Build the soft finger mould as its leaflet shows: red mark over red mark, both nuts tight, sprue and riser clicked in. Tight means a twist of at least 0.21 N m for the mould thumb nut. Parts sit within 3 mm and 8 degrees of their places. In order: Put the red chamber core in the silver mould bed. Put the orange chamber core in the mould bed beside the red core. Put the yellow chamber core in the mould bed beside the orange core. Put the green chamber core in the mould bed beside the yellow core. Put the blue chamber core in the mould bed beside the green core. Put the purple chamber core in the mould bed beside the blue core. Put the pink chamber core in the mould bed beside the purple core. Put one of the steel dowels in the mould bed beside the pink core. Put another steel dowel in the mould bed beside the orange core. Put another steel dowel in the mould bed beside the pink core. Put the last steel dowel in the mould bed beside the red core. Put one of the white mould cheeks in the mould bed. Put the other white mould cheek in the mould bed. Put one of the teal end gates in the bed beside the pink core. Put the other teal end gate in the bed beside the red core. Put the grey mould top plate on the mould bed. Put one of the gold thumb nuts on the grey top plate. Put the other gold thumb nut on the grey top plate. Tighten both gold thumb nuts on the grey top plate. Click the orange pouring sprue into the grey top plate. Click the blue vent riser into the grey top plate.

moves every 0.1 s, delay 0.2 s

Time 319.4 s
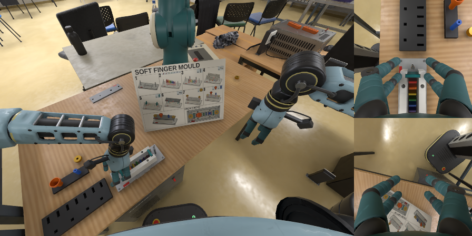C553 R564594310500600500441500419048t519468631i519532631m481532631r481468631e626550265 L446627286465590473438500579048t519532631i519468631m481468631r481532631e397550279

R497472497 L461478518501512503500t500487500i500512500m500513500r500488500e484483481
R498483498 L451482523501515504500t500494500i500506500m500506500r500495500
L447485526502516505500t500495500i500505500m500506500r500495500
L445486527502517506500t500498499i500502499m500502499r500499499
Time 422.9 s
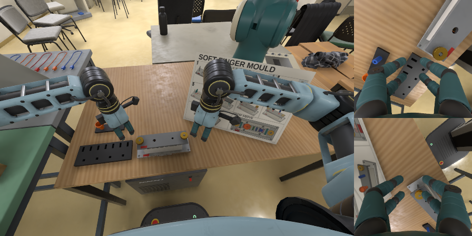C553 R528601315499600501455500411036t519474631i519526631m481526631r481474631e599561300 L450610320500600500564500423025t518521631i519479631m481479631r481521631e391547273

R554472490499491499500 L445507526501489501500
R554472490499490499500 L446506526500490500500
R552473491499490499500 L448507525501490500500
R547476492500491499500 L460511519501493501500
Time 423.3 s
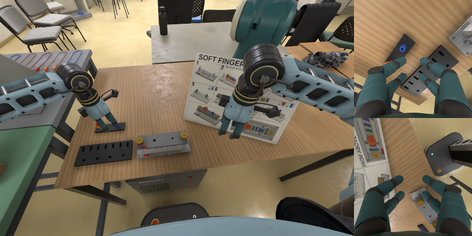C553 R547591312499600501465500406036t519474631i519526631m481526631r481474631e614555286 L430612330500600500573500432025t518521631i519479631m481479631r481521631e387549268

R539480493500493499500 L474515512501495501500e501502503
R525487495 L488512505
L496506502
hold
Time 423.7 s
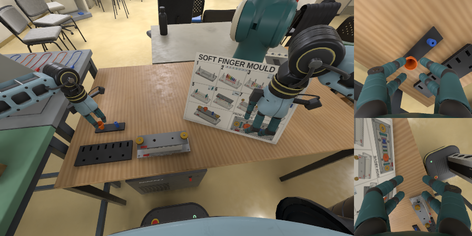C553 R562583309500600501475501403036t519474631i519526631m481526631r481474631e624550271 L416616337500600500579499439025t518521631i519479631m481479631r481521631e386550267

hold
hold
L500505499
L499511498
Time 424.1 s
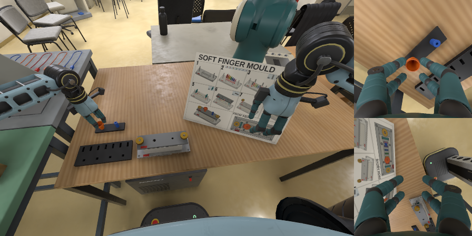C553 R564582309500600500476500403036t519474631i519526631m481526631r481474631e625549268 L416618337500600500579500439025t518521631i519479631m481479631r481521631e387550267

L499515499
L499514499
L500509499
hold
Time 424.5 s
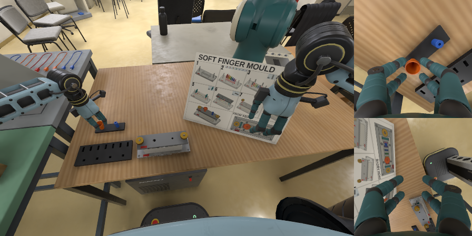C553 R564582309500600500476500403036t519474631i519526631m481526631r481474631e625549268 L416621337500600500579500439025t518521631i519479631m481479631r481521631e387551267

hold
Lt500495500i500505500m500505500r500495500
hold
Lt500495500i500505500m500505500r500495500
